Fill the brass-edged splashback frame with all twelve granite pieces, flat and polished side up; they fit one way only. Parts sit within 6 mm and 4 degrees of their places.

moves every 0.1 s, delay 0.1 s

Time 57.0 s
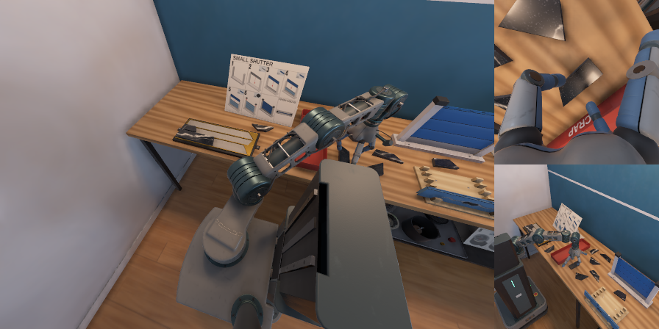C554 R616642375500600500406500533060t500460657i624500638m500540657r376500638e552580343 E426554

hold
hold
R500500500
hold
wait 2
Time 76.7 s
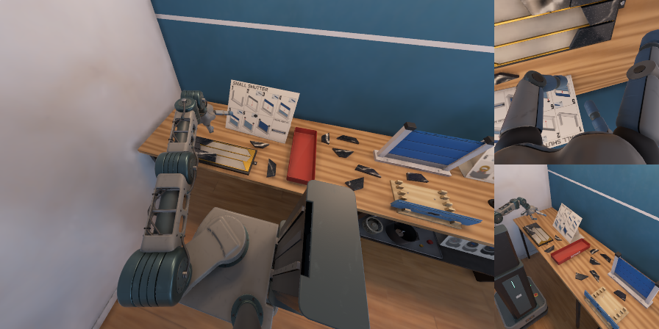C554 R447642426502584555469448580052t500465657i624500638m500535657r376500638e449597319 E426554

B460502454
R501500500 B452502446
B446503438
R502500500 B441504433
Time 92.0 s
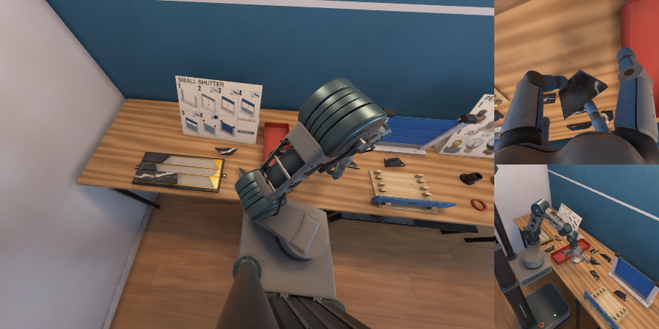C563 R578658338504598521463482591050t500465657i598500656m500534657r402500656e530547295 E506563

R441498537517505500500
R441500537517505500500
R441500534515505501500
R440500529513504501500
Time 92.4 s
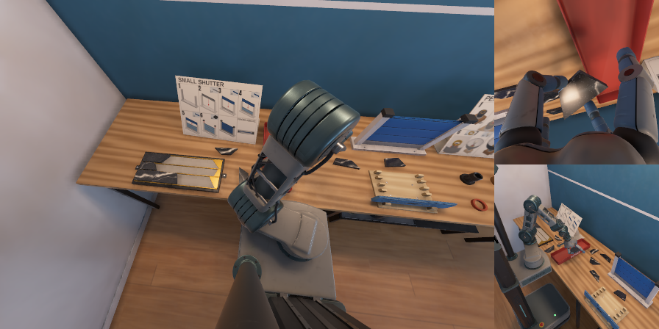C563 R553657354507590543470461587050t500465657i598500656m500534657r402500656e518544291 E506563

R440500522510504502500e478501489
R440500516508504502500e478503486
R440499510506504502500e477504485
R441499506503504503500e477504488
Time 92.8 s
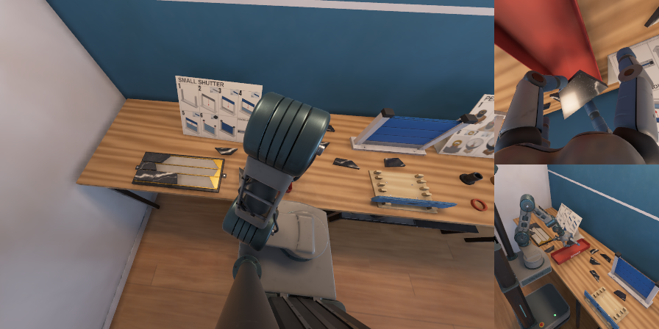C563 R527658361508585553477450584050t500465657i598500656m500534657r403500656e508545286 E506563

R441500502501504503500
R441499500500504503500
R441499497499504503500
R441499494497505503500
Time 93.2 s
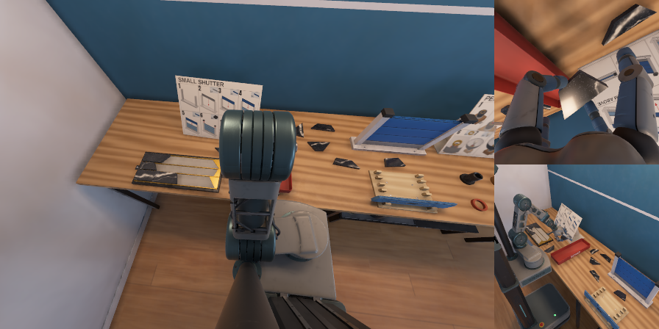C563 R502657362507585552484449585050t500465657i598500656m500534657r403500656e498546282 E506563

R440499488494505504500
R500499500500500500500
hold
hold
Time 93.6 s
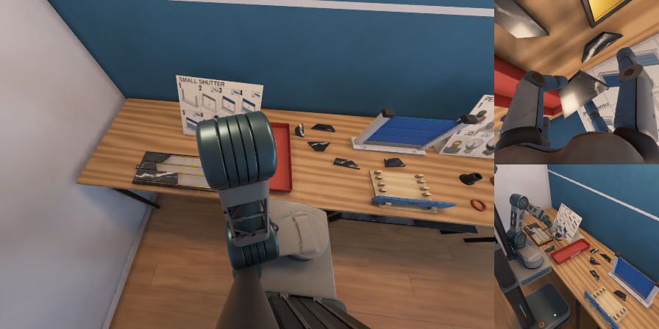C563 R495657361508586551487451586050t500465657i598500656m500534657r403500656e494546282 E506563

hold
hold
hold
R501500500
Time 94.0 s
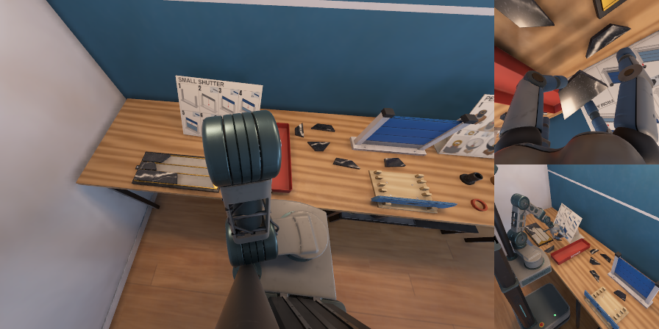C563 R495657361507586551486450586050t500465657i598500656m500534657r403500656e495546282 E506563

R497500500
R494500502499500500500
R490501503
R485502504498501500500
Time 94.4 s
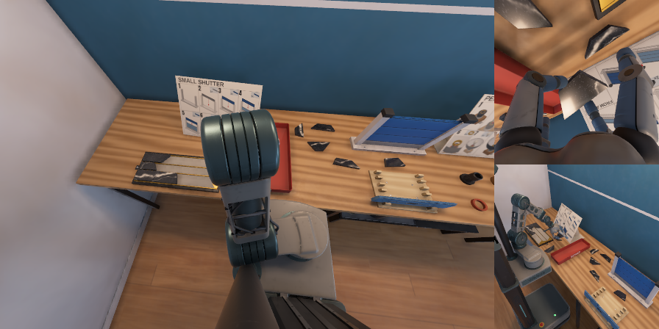C563 R493658362507586550486451586050t500465657i598500656m500534657r403500656e494546283 E506563

R480502504497501500500
R476502505497501501500
R472503505496501501500e488503513
R468504504495501501500e486504516
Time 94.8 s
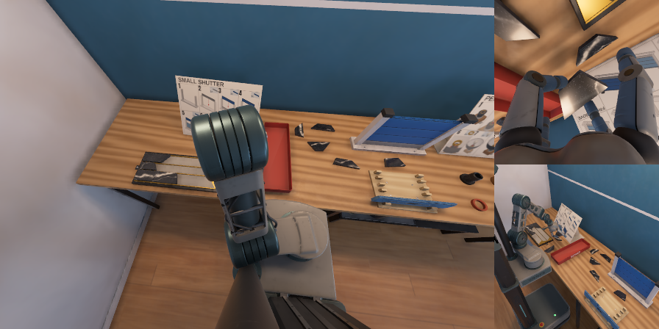C563 R483659363508589545488456589050t500465657i598500656m500534657r403500656e489548287 E506563

R465505505495501501500e485504516
R461504503494502501500e483506516
R459504500493502501500e482507517
R457505499493503501500e481507517
